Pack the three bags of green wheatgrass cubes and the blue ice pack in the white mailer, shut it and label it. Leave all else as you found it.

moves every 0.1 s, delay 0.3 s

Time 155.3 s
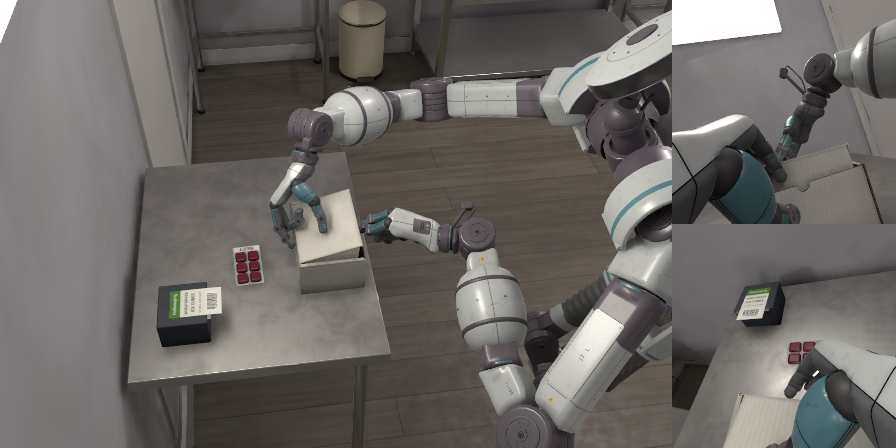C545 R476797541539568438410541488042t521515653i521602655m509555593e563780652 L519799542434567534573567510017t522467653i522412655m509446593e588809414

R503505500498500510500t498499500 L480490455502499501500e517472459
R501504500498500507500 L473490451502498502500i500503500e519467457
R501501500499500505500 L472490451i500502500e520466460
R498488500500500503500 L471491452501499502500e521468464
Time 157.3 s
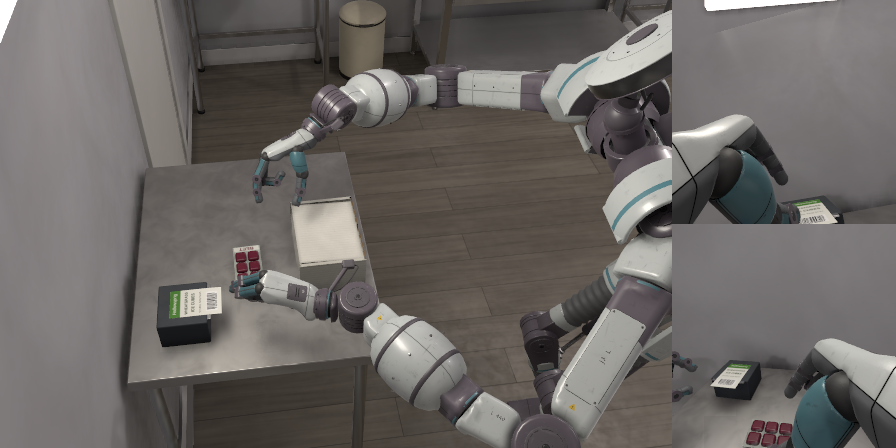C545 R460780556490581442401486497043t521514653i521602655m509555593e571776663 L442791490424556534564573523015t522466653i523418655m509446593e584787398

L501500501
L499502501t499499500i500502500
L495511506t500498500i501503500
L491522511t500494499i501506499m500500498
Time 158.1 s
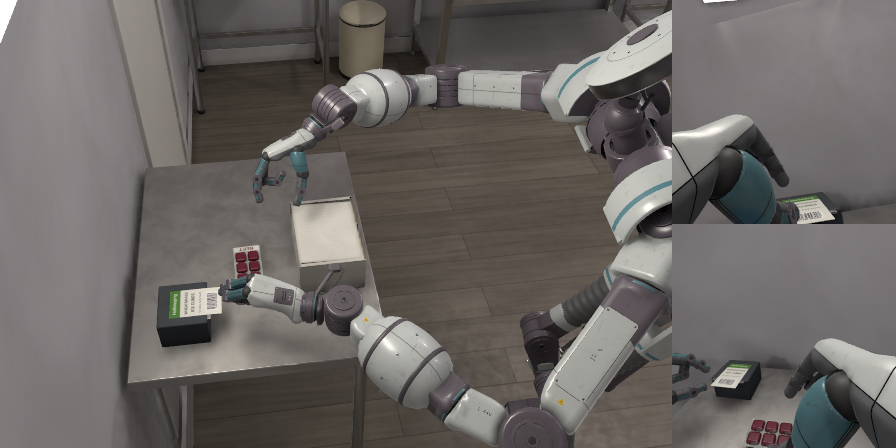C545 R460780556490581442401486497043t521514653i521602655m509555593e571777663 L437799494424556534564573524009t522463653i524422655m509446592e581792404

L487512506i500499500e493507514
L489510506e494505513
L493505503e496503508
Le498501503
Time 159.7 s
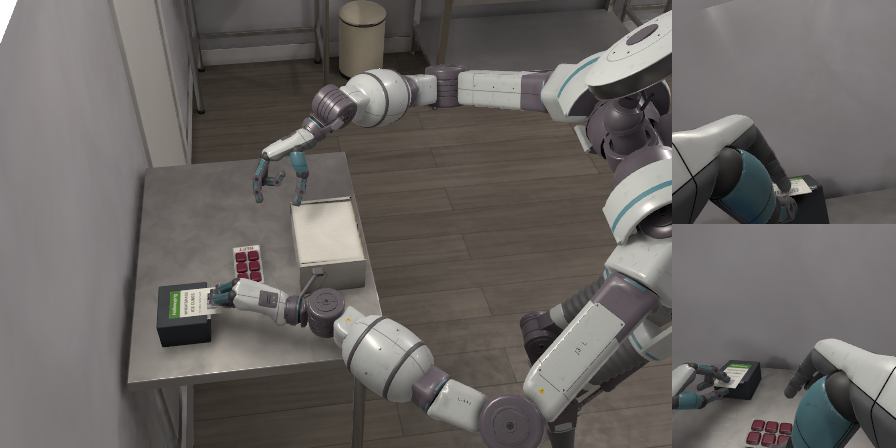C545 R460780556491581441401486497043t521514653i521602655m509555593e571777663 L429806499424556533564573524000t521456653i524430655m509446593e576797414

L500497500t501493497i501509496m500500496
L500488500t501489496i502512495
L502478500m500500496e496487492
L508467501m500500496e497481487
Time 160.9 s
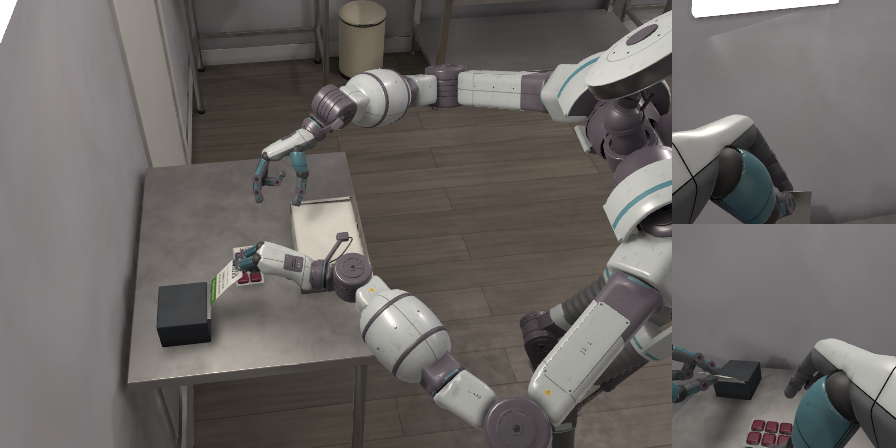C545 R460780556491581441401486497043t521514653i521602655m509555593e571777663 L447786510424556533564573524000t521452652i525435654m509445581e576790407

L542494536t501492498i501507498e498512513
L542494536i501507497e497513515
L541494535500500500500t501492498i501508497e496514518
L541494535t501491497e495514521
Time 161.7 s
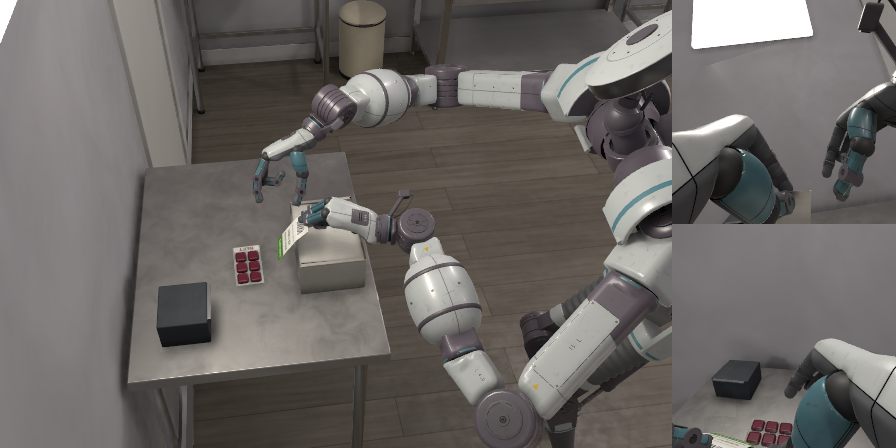C545 R460780556491581441401486497043t521514653i521602655m509555593e571776663 L482781538423555533563573524000t521451652i525435654m509444579e575800419

L519523513e509516510
L511528506e512513502
L508527502t502495498i501506498m500500499e512512498
L506522501t501498499i500503499m500499500e510509497
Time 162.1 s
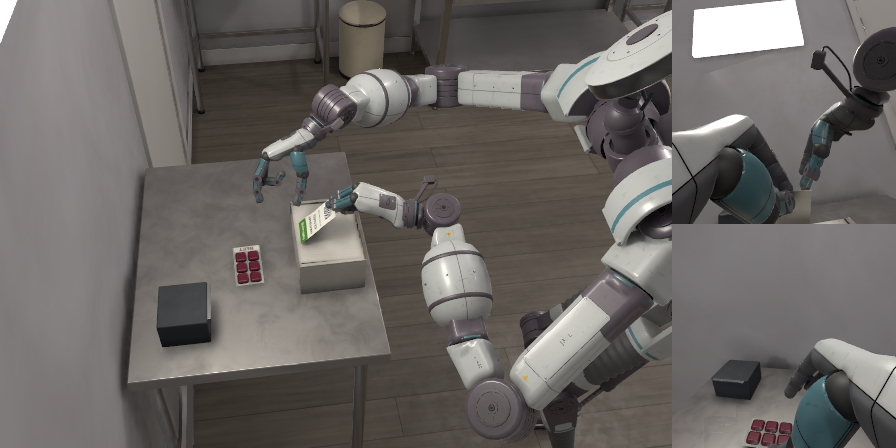C545 R460780556490580441401486497043t521514653i521602655m509555593e571776663 L495784548423555532563574525000t521451652i525435654m509444579e575807427

L507519501m500500501
L504510500m500501502
L502504500m500501502
hold
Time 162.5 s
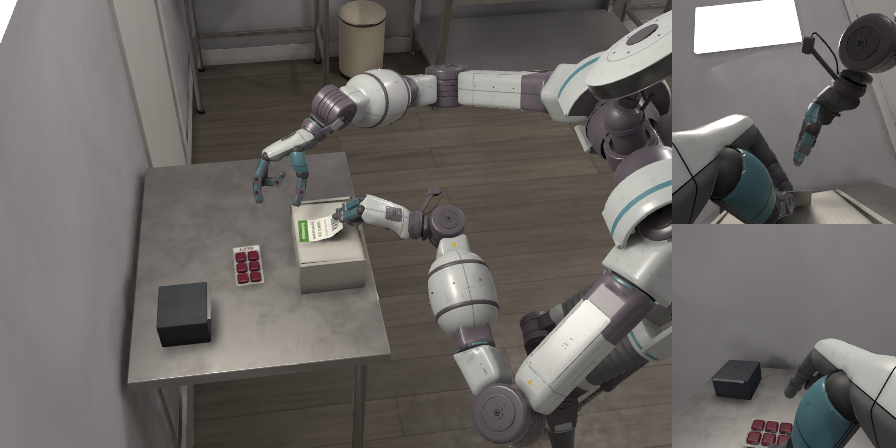C545 R460780556491581441401486497043t521514653i521602655m509555593e571777663 L498794549423555532563574525000t521452652i525435654m509444579e580811427

hold
R507509490 L500499500t501499500i500501500
R515518480 L500497500t500500501i500501500
R517525477 L500497500t500501500i500499500
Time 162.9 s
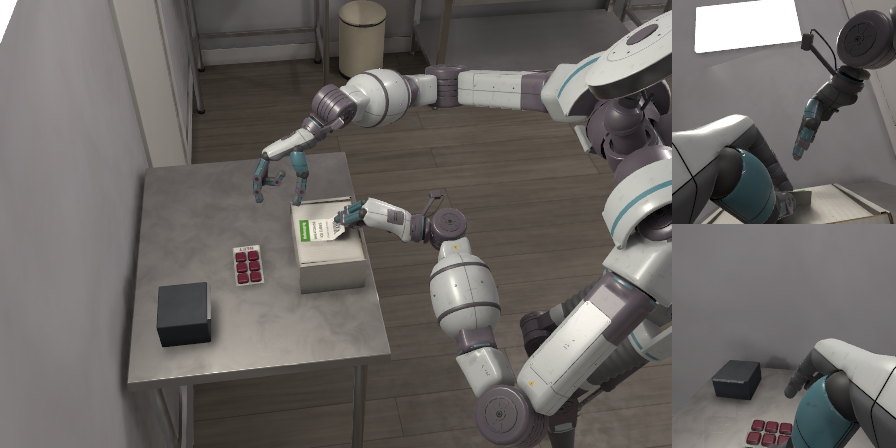C545 R460780556490581441401486497043t521514653i521602655m509555593e571777663 L499795549423555532563573525000t521452652i525435654m509445581e580811427

R514525482 L500497500
R508523489 L500498500t500501499i500498499
R503519496 L500497500t500502500i500498500
R500510500 Lt500506500i499494500
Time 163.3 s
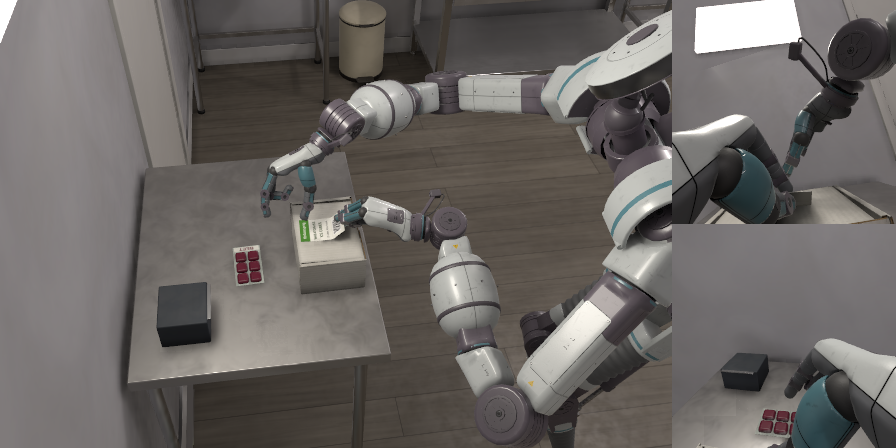C545 R466789548490581442401486497043t521514653i521602655m509555593e573782661 L499794549423555532563573525000t521453652i525434654m509445581e580811427

Lt500512501i498489501m500500503
Lt501517501i498486501m500503506
Lt501518500i499488500m500503506
Lt501514500i499493500m500502505
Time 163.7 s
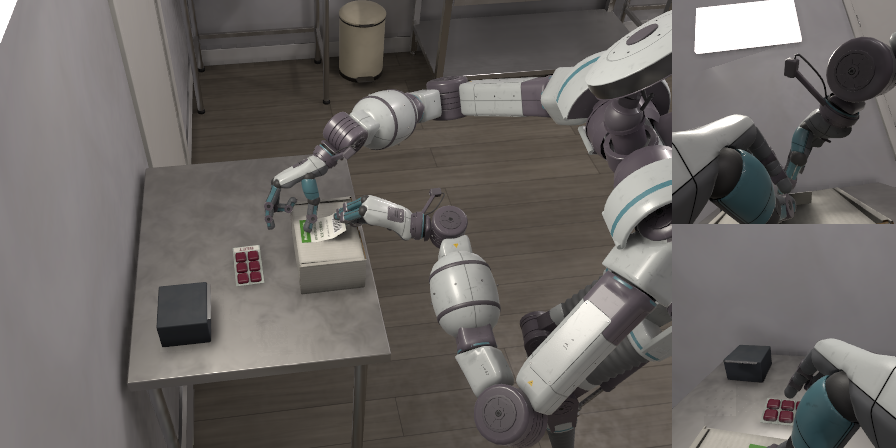C545 R466794547491581442401486497043t522515653i521602655m509555593e574785661 L499793549423555532563573525002t521459652i524428654m509445582e580811427

Lm500500503
R500501500t499501500 Lt500507500m500500503
L500501501i500499500m500499502
R500502500500500501500t498501500 Lt500505501m500499502
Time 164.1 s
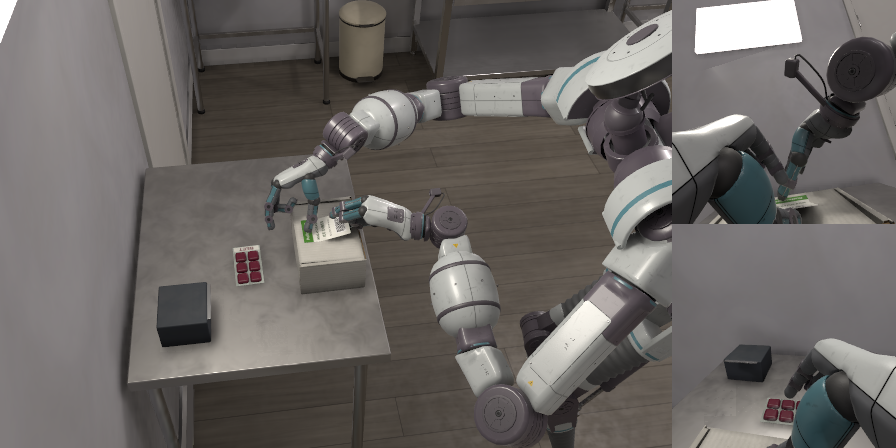C545 R466794547491581442401486497044t522514653i521602655m509555593e574785661 L499793548423555532563574525020t522473652i523416655m509448589e580811427

R500503500 Lm500499502
R500504500 Lt500504501m500499502
Lt500503501m500499502
Rt497500499 Lt500502501
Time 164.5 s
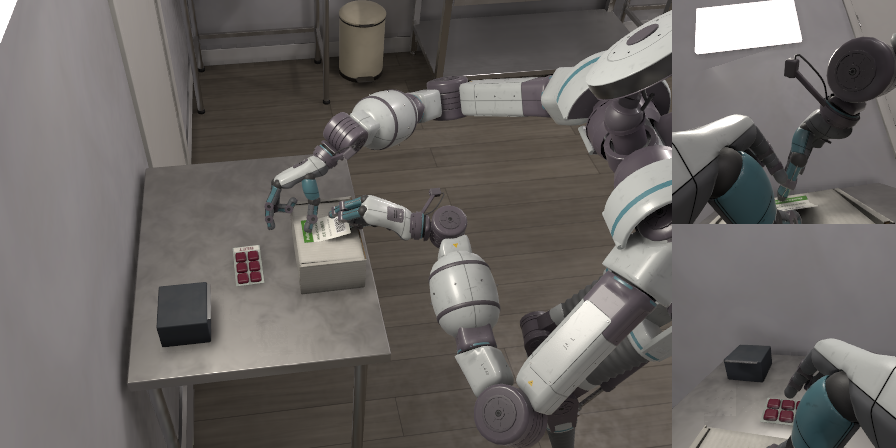C545 R467794547490581442401486497043t522515653i521602655m509555593e574785661 L499793549423555532563574525022t522473652i523415655m509447591e580811427

hold
Lt500501501
L501502500t499501501
Rt496500500 L514502502t499501501e503503500
R499502500 L529501505t499501501e507507502
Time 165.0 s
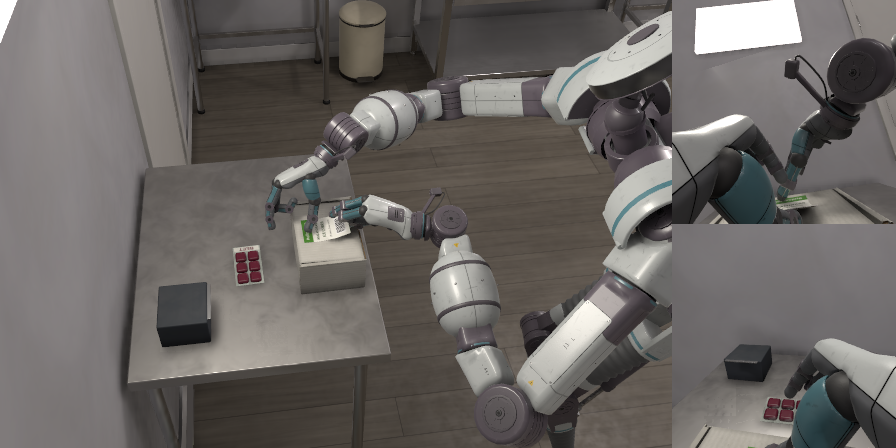C545 R467794547491581442401486497043t523515653i521602655m509555593e574785661 L499793549423555532563573525022t522473653i523415655m509446593e580811427

L540501507e510512504
Rt495500500 L543502508e513515506
R499502500 L542509507t500502500e515517506
L537517507t501498499e517516505
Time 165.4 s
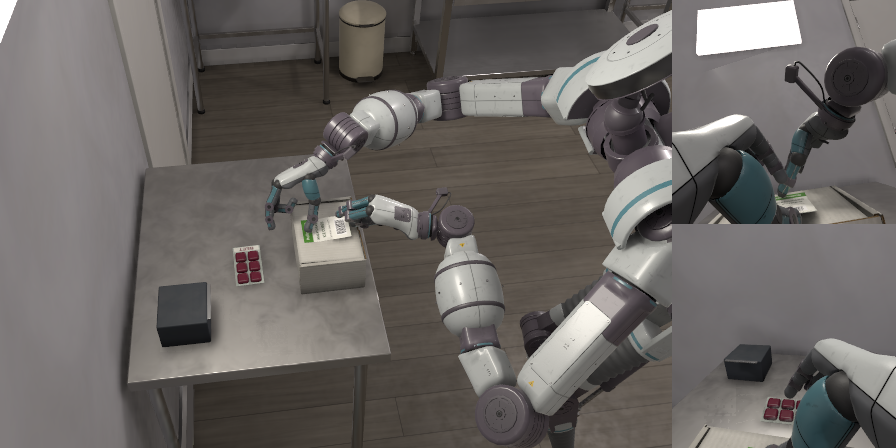C545 R466794547491581442401486497043t522515653i521602655m509555593e574785661 L507793550423555532563573525018t521469654i523415655m509446593e582814428

L524534506t501496499e520515500
L508544504t500497499e520512497
L496541501e514507495
R501503500 L489528500e506502495
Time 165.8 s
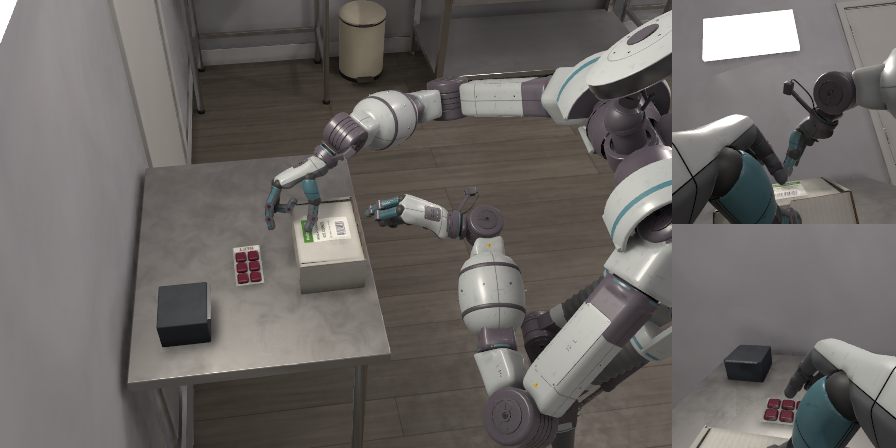C545 R466794547491581441401486497043t522515653i521602655m509555593e574785661 L524798552423555532563573525020t521471654i523415655m509446593e589820430

R509503501 L483513498e498497496
R518503503t496500500 L482505498
R524503504e514500514 L488500498
R526503503t497496501e514499514
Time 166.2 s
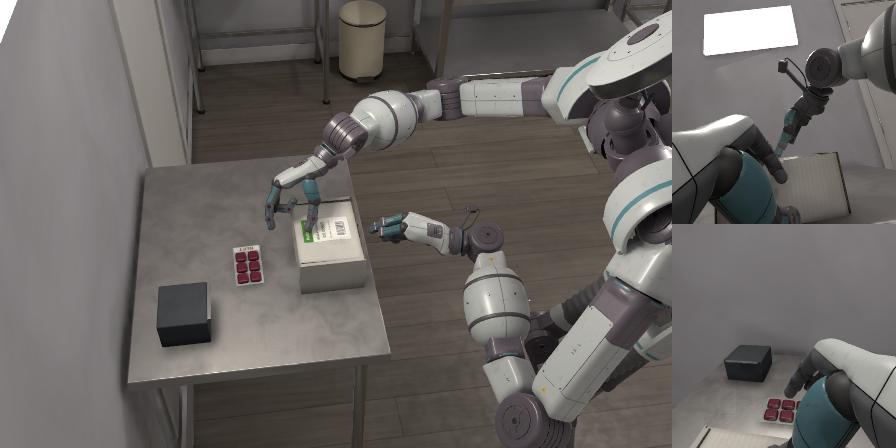C545 R467794547490581441401486497042t521516653i521602655m509555593e575785661 L522812553423555532563574525018t521468653i523415655m509446593e593822428

R526503502t498495501e515500513
R526503502t498493501e515501512
R526504503500500500500t498492500e515500512
R526504503t500494500
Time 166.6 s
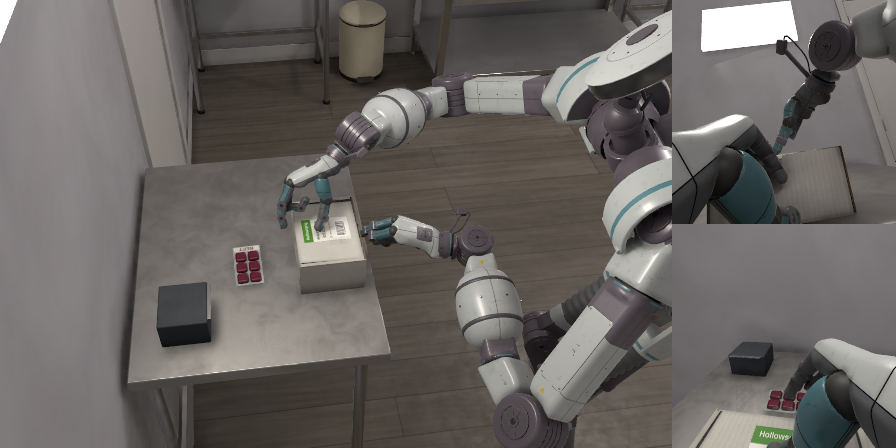C545 R476794549490581442401486497038t521520653i521602655m509555593e580785667 L518813552423555532563573525018t521468653i523415655m509446593e592821428

R525503503
R522502502t499495500
R514502501
Rt499497499
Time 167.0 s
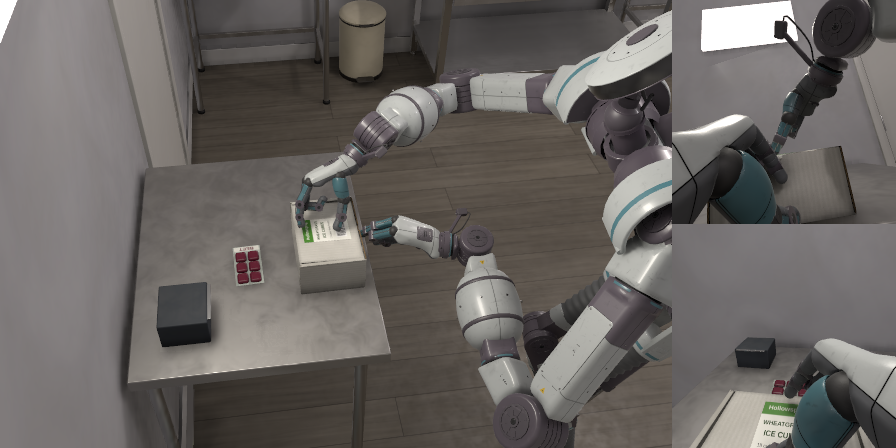C545 R487795550490581442401485498043t522515654i521602655m509555593e587785672 L518813552423555532563573525018t521468653i523415655m509446593e592821428

Rt499500500
Rt499500500
R500498500t499501500 L502498500t500503500i499498500
R500485503 L512489500t500506500i499494500
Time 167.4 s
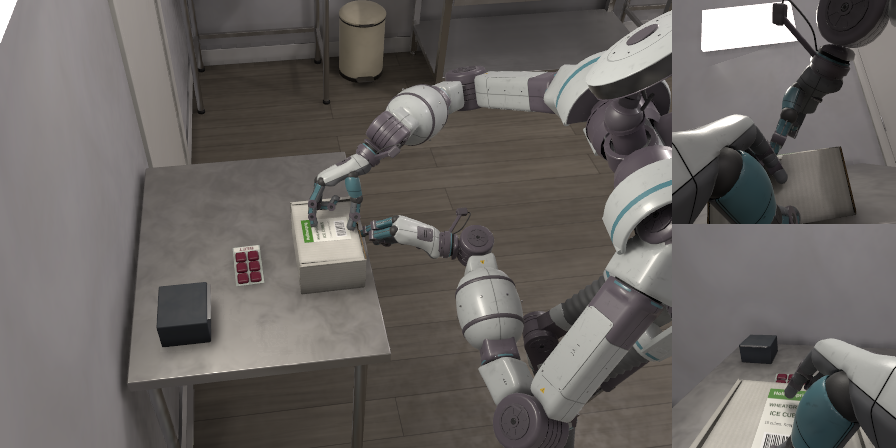C545 R492795550490581442401486497046t522512653i521602655m509555593e589785673 L518813552423555532563573525018t521468653i523415655m509446593e592821428

R501470508t499502500 L520479497t500509500i499491500e501499497
R503463522t500502500 L515468484t500510500i499490500e498490486
R505465536 L503462471t500511500i499489500e496481474
R505469546 L494460464e497475467
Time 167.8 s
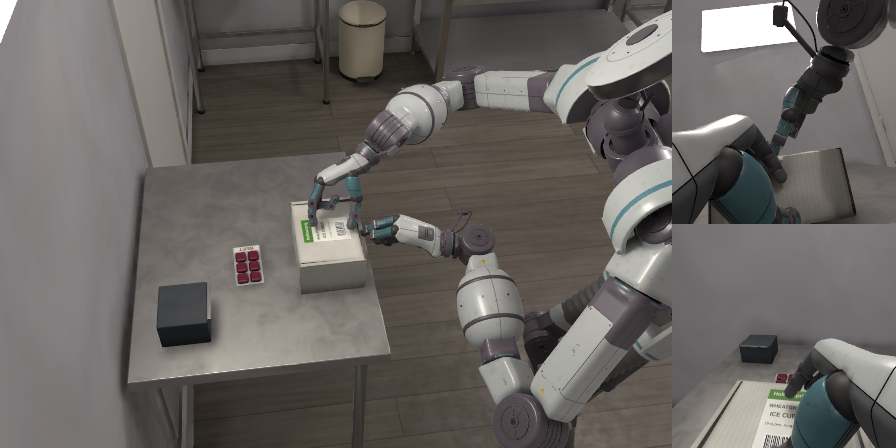C545 R491791551490581442401486497045t521513653i521602655m509555593e588782674 L521810552423555532563573525024t521473653i522411655m509446593e592821427

R505472547 L492461463i500496500e498473466
R505476542 L492466467e498475469
R504481533 L493474474e499479475
R502489518 L496484485e500488486
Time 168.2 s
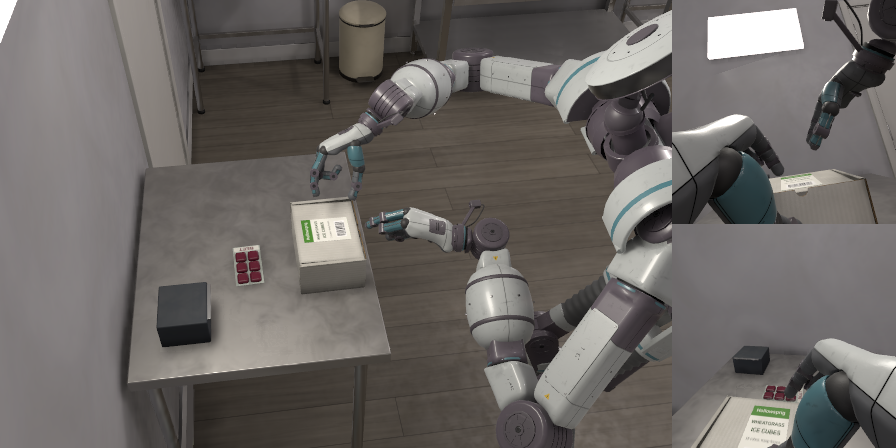C545 R494777566489581442401485497043t521514653i521602655m509555593e597769685 L522794540423555532563573525041t521484653i521399655m509446593e591812415

L498494494e500496495
R500502501
R499500500
hold
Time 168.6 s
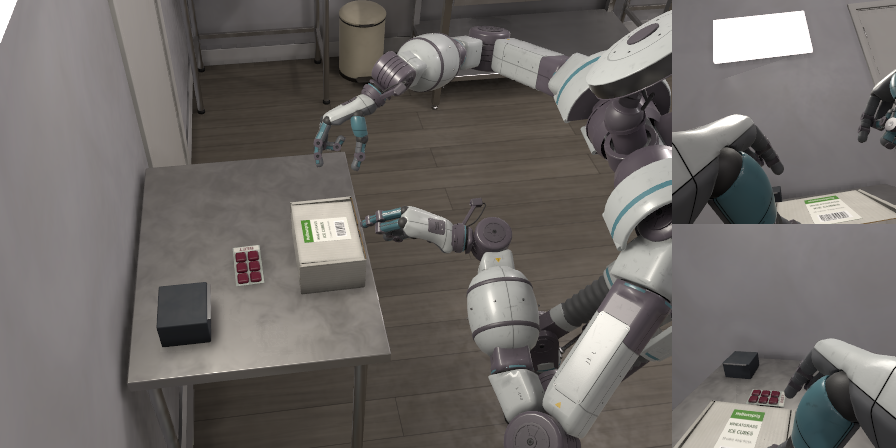C545 R496770577490581442401485497043t521514653i521602655m509555593e603763691 L520785531424556533564573524042t521485653i521399655m509446593e591806408

hold
hold
hold
hold
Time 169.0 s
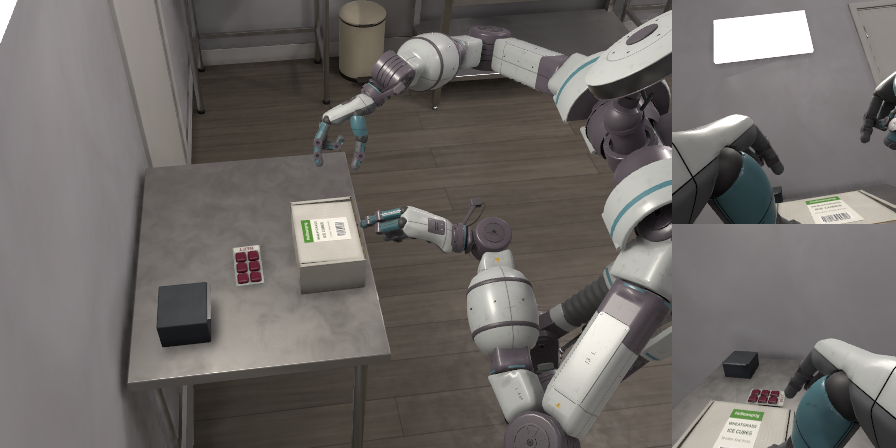C545 R495770577490581442401485497043t521514653i521602655m509555593e603763690 L519785531423555532563573525042t521485653i521399655m509446593e590806409

hold
hold
hold
hold
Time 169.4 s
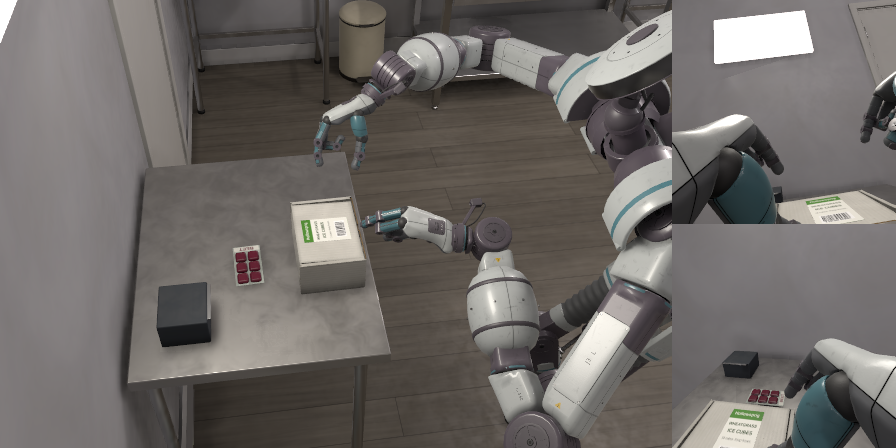C545 R495770577490581442401485497043t521514653i521602655m509555593e603763690 L519785531423555532563573525042t521485653i521399655m509446593e590806409

hold
hold
hold
hold
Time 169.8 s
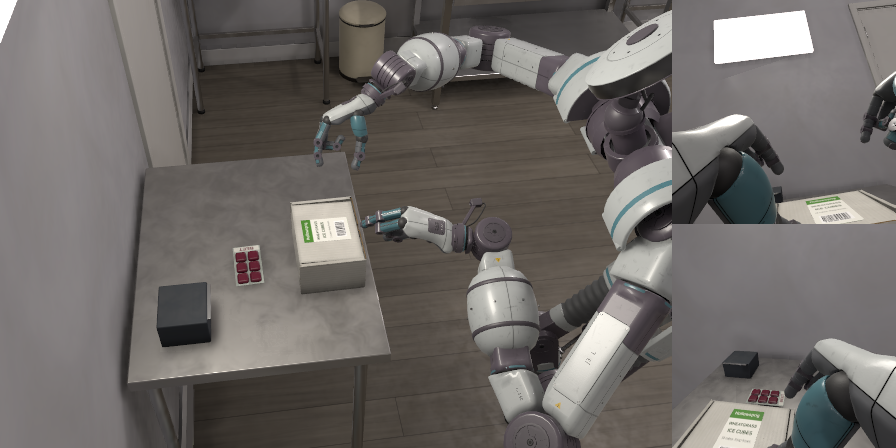C545 R495770577490581442401485497043t521514653i521602655m509555593e603763690 L519785531423555532563573525042t521485653i521399655m509446593e590806409

done
